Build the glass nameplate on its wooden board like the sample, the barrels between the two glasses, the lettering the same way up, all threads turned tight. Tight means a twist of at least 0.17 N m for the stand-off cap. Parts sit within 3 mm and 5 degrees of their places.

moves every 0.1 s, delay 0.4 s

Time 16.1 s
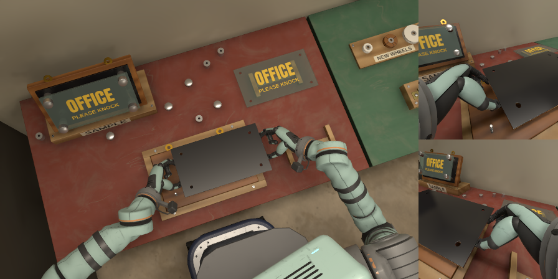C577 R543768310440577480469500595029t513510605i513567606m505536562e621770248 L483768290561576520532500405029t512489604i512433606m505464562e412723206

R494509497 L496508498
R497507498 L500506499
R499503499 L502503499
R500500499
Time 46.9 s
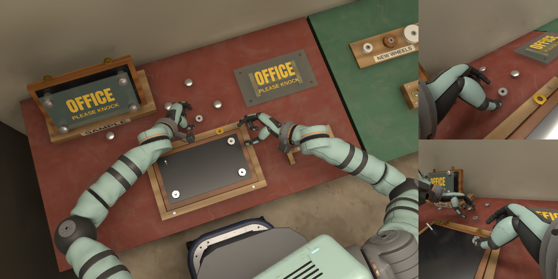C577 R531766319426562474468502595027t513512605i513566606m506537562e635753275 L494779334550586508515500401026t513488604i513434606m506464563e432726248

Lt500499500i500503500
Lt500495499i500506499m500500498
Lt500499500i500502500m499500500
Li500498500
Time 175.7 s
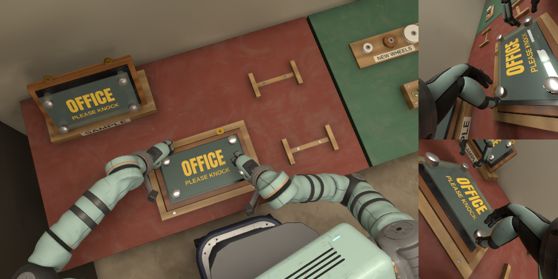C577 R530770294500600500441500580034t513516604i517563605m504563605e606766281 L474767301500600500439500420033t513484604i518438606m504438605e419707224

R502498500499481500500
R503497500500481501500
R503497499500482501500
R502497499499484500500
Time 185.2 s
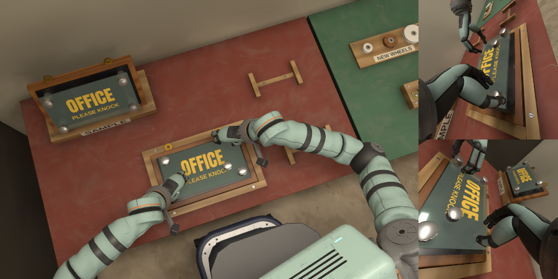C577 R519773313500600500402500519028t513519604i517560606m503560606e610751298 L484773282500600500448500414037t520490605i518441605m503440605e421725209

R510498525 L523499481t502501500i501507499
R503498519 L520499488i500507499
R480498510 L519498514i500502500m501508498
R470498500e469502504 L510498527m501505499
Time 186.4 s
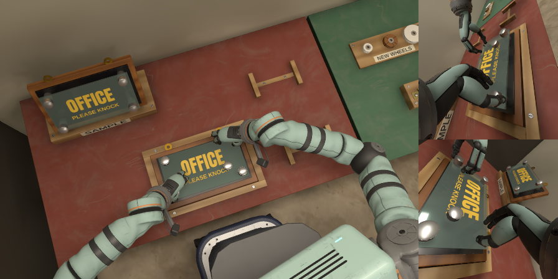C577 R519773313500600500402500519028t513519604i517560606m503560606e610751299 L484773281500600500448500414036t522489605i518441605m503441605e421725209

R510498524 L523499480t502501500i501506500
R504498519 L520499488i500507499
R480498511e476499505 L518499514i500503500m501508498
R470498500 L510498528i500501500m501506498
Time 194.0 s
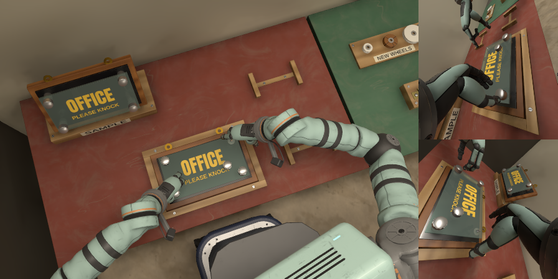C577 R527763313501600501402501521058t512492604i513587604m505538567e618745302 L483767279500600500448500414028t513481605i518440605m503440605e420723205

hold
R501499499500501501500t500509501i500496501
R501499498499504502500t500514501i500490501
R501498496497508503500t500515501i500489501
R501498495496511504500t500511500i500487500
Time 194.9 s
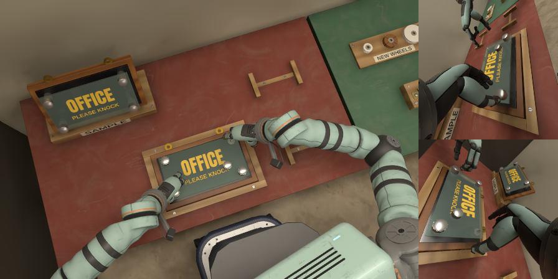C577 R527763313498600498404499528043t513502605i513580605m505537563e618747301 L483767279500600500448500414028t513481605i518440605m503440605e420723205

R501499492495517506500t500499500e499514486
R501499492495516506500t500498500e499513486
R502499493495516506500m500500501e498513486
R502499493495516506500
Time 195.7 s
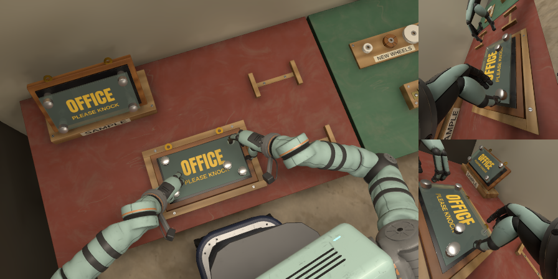C577 R527763307477597488429492570033t513508605i513571605m505537562e620757291 L483767279500600500448500414028t513481605i518440605m503440605e420723205

R502499494495516506500
R502499495495516506500
R501500495495516506500
R501500496495514505500
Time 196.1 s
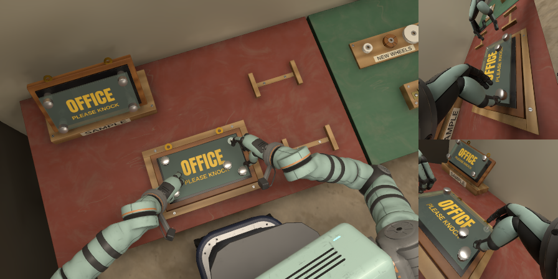C577 R527763304466593488450493586033t513508605i513571605m505537563e618763284 L483767279500600500448500414028t513481605i518440605m503440605e420723205

R501501495496511504500
R501505493498506502500
R501506493
hold
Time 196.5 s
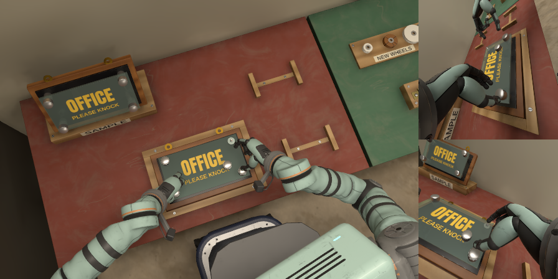C577 R527763302454588490474497596033t513508605i513571605m505537563e614769275 L483767279500600500448500414028t513481605i518440605m503440605e420723205

hold
R501499499
hold
R497502498500501500500t500504500i500495500
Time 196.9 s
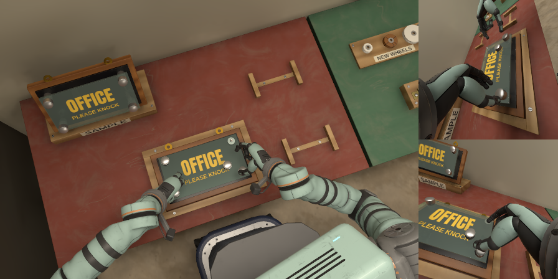C577 R527765299450586492484500599033t513508605i513571605m505537563e613771269 L483767279500600500448500414028t513481605i518440605m503440605e420723205

R488509497t500505500
R482514496i500495500
R485512497t500504500i500496500e495499503
R492508498t500502500e499499504
R498506499t500512498i501488498m500500498e502499502
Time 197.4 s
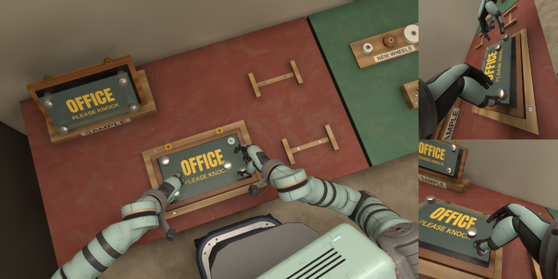C577 R526767299451587492485500599030t513510605i513568605m505537563e612772268 L483767279500600500448500414028t513481605i518440605m503440605e420723205

R501504499t500502500i500499500m500500499e503500501
Re502500500
Rm500500501
hold
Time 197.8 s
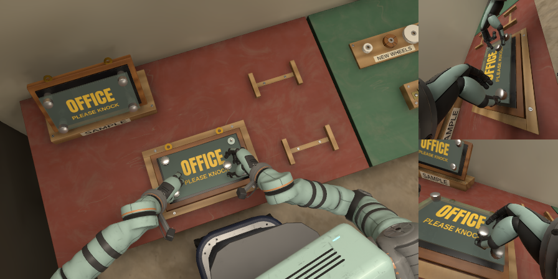C577 R520772298451587492485500599023t513514605i513563605m505537563e610772269 L483767279500600500448500414028t513481605i518440605m503440605e420723205

hold
R501500500t500505500i500496500
R501502500t500506500
Rt500506500i500496500
Rt500505500i500496500
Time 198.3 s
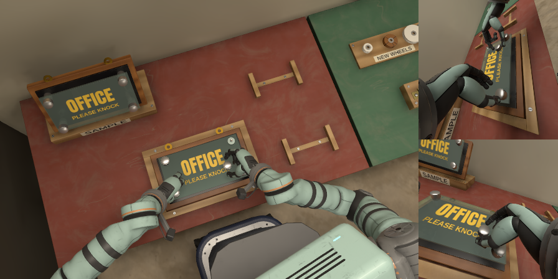C577 R520773298450587492485500599021t513516605i513563605m505536562e611772269 L483767279500600500448500414028t513481605i518440605m503440605e420723205

Rt499505500i500496500
Rt499505500i500496500
Rt499501500i500499500
Rt499505498i500495499m500500499
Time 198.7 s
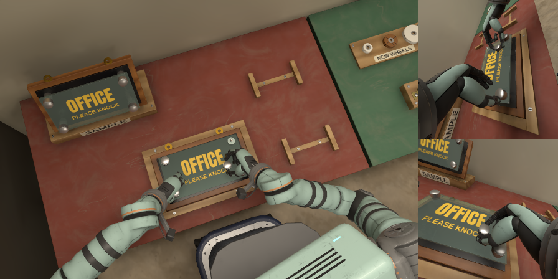C577 R520774298450587492485500599014t513521605i513559605m505536562e611771269 L483767279500600500448500414028t513481605i518440605m503440605e420723205

R501499500t500507498i501494498m500500497
R502494502t500508498i501492498
R503488507500498500500t500505499i501495499m500500497
R504486518500494500500m500500497
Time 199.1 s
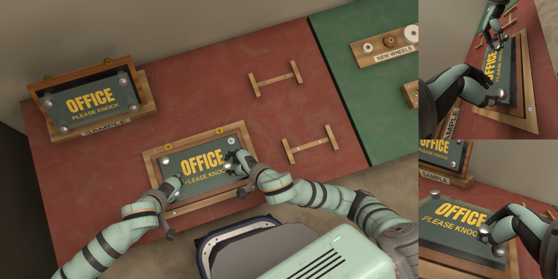C577 R520774298450587492485500599011t514523605i513557606m505537562e611771269 L483767279500600500448500414028t513481605i518440605m503440605e420723205

R505487529501491500500e511484531
R507490534501490500500e516480533
R507494533500491501500i500495499e516481528
R506500524500494501500t500506499i500494499e512488516
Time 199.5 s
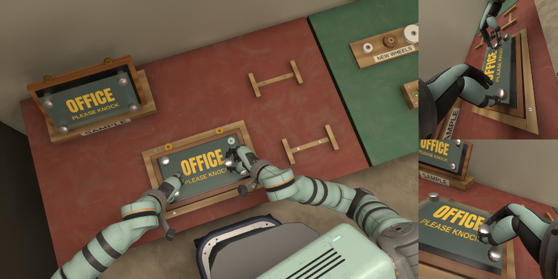C577 R521771300451587491482500598010t513524605i513556605m505537559e611771270 L483767279500600500448501414028t513481605i518440605m503440605e420723205

R504504513t500505499i500495499
R502503505
hold
hold
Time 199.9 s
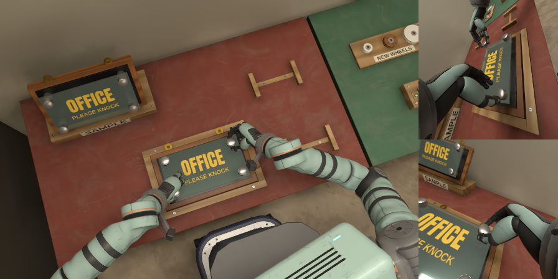C577 R523769315452587485469500595010t513524605i513556605m506537557e616763283 L483767279500600500448500414028t513481605i518440605m503440605e420723205

hold
R501501499
R500503498
R500503498
R501503499
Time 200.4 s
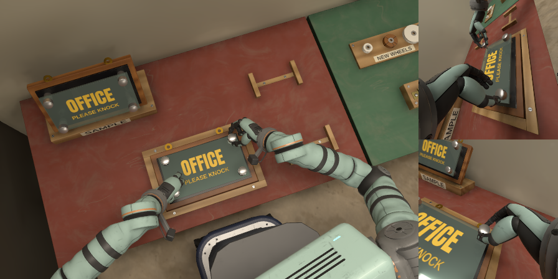C577 R523770317452587484468500595010t513524605i512556605m506537557e618762284 L483767279500600500448500414028t513481605i518440605m503440605e420723205

R501504500500500499500
R501504500500501499500
R501501499500507500500
R501500498500514500500
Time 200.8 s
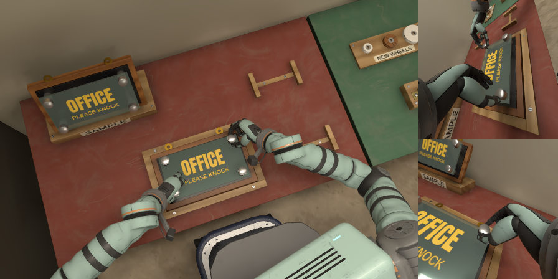C577 R523772317452586484468500595010t513524605i512556605m506537557e618763283 L483767279500600500448500414028t513481605i518440605m503440605e420723205

R500500498500517500500
R500500498500518500500t500506499
R500500498500518500500i501495499m500500499
R500499498500518500500t500507498i501494499e479509484
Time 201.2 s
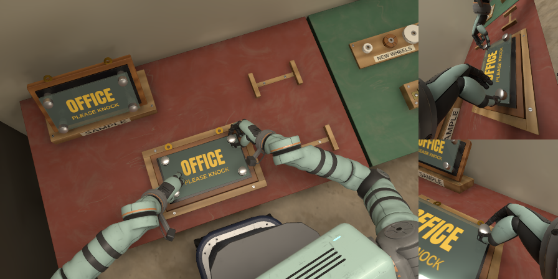C577 R523773317452587486473500596010t513523605i513556605m506537557e617764282 L483767279500600500448500414028t513481605i518440605m503440605e420723205

R500499498500519500500t501508498i501493499m500501498e481505489
R500500498501519500500e483502493
R500500498501517500500e484501496
R500499498500516500500m500500499e483501496
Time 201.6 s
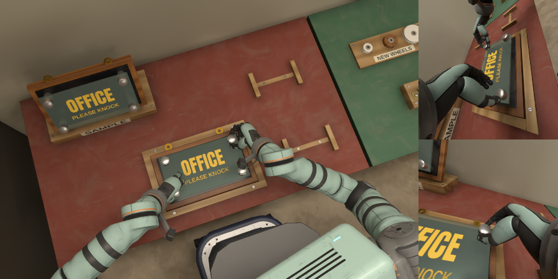C577 R523773317450587499498500600010t513523605i513556605m506537557e609770274 L483767279500600500448500414028t513481605i518440605m503440605e420723205

R500499499500514500500
R500499499500511500500
R500500499500508500500
hold
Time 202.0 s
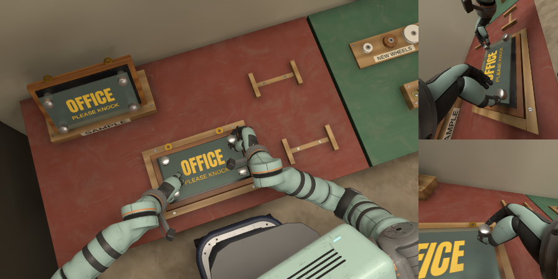C577 R523773317452587513525500597010t513524604i513556606m506537555e602771270 L483767279500600500448500414028t513481605i518440605m503440605e420723205

R501499500500502500500
hold
hold
Rt502506499i500495499
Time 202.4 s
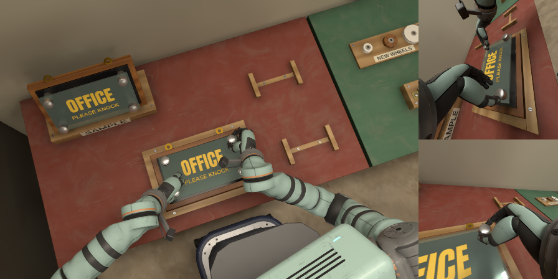C577 R523773316455587521542500591010t512524604i513556606m506537554e596772266 L483767279500600500448501414028t513481605i518440605m503440605e420723205

Rt501502500i500498500
Rt500499500i500501500
Rt500499500
Rt500498500i500502500
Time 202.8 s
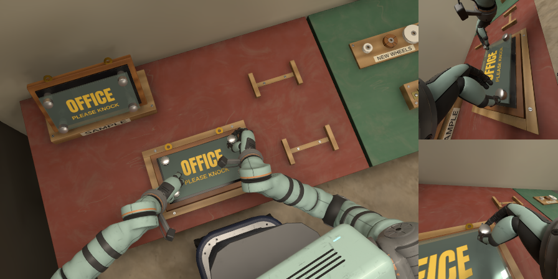C577 R523773316455587522543500590010t512524604i513556606m506537554e595772266 L483767279500600500448501414028t513481605i518440605m503440605e420723205

R501498500t500498500i500503500
R504494500t500494500i500506500m500500501
R508489501t500491500i500509500m500499504e501499503
R512482503m500500505
R515478504m500500505
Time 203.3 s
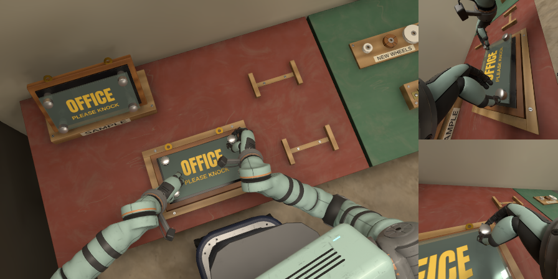C577 R523773317455587522543500590014t512521605i513558606m506537554e595772266 L483767279500600500448500414028t513481605i518440605m503440605e420723205

R513480503m500500504
R510485503
R506492501m500500502
Rt501500500
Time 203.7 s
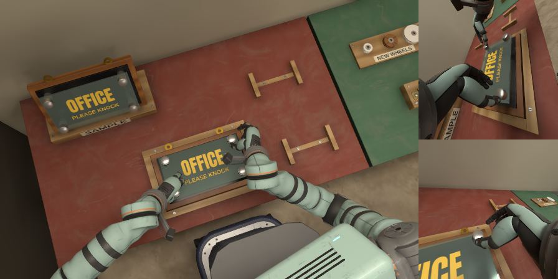C577 R527768318455587521543500590026t512513605i513566606m506537558e595772266 L483767279500600500448500414028t513481605i518440605m503440605e420723205

hold
hold
Rt500499500i500501500m500500501
Rt500495501i501507501m499501510
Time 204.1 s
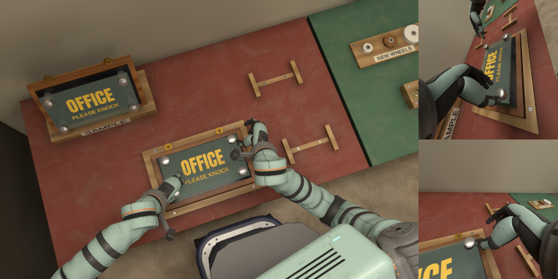C577 R530763319455587522543500590027t513512605i513567606m506537562e593772265 L483767279500600500448500414028t513481605i518440605m503440605e420723205

Rt500487501i503514501m498508527
Rt500481499i504519498m498532539
Rt500483497i504515497m499550531
Rm500538517
Rm500523502
Rm500511499
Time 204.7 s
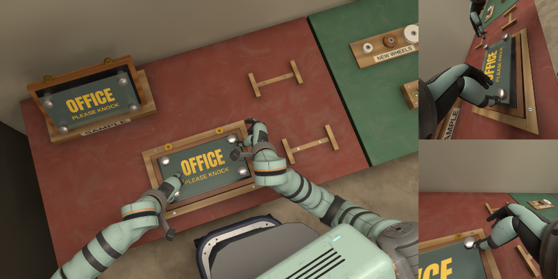C577 R530763319455587522543500590043t513503606i514578607m504539581e593772265 L483767279500600500448500414028t513481605i518440605m503440605e420723205

Rt500499500m500507499
hold
hold
hold
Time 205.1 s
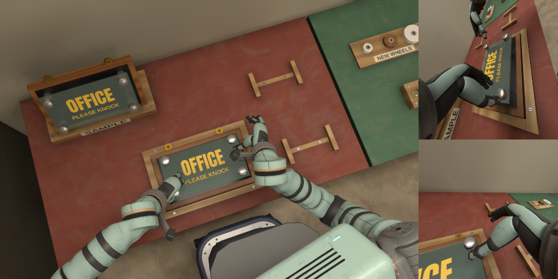C577 R530763319455587522543500590081t513490603i517587605m503584606e593772265 L483767279500600500448500414028t513481605i518440605m503440605e420723205

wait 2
R501498500501497499500t500509502i500496501m500496500
R500498500501493497500t500514502i500491501m500491500
R499498499501489496500t500516501i500489500m500488500e512496514
R499498499502486496500t500512500m500488500
R499499500502485495500t500509499m500488500e520492523
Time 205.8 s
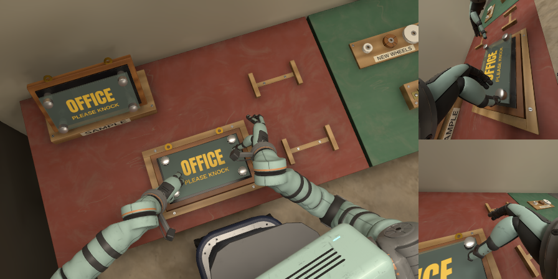C577 R530763319455587522543500590081t513489603i517588605m503589605e593772265 L483767279500600500448500414028t513481605i518440605m503440605e420723205

R499499499502484495500i501495499m500488500
R498498499502483495500t500507500i500489500m500493500
R498498499502483494500i500493500m500495500
R498498499502483494500i500495500m500497500e515488521
